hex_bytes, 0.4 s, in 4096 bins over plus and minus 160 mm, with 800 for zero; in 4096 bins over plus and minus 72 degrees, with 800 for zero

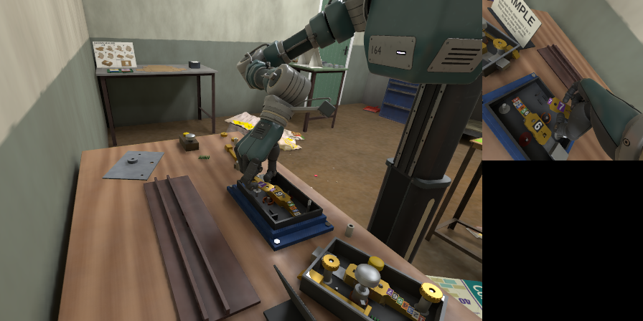R 53 299 478, 4 100 1, -68 4 -73, 13, tips 17 27 107, 17 66 108, 7 45 63, -10 43 56, -22 42 50. Base. Camera 361, 2 45 89, 100 -4 0

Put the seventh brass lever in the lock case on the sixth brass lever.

8A661B86E7FE81F9BCFFF800800800800800800800800800800800800800800800800800800
